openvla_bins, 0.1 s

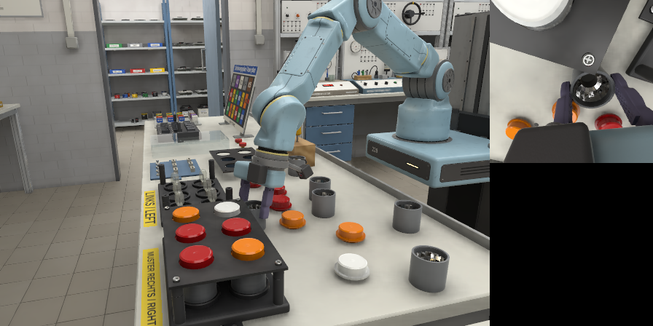R 34 95 715, -15 98 12, -69 -19 70, 49. Base. Camera 335, -3 -96 -28

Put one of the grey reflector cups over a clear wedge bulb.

127 124 127 128 128 128 144 128 128 128
